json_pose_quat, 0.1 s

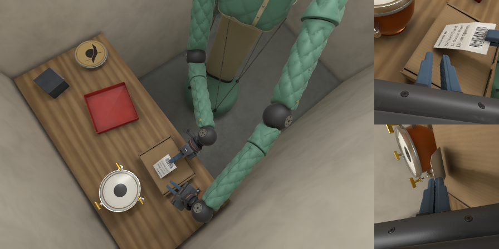R 869 -38 959, 73 -48 -49, -41 26 -87, 0. L 978 1 955, -20 -74 -64, -97 26 0, 14. Base. Camera 986 -14 2002, -29 -3 -96, -40 91 9
{"right": {"position": [0.869, -0.038, 0.959], "rotation": [0.240, -0.411, 0.758, -0.447], "gripper": 0.000}, "left": {"position": [0.978, 0.001, 0.955], "rotation": [0.336, 0.553, -0.718, 0.256], "gripper": 0.014}, "base": [0.000, 0.000, 0.000]}

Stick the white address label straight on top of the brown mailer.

{"right": {"position": [0.861, -0.033, 0.940]}, "left": {"position": [0.962, -0.023, 0.946], "rotation": [0.336, 0.553, -0.718, 0.255]}}
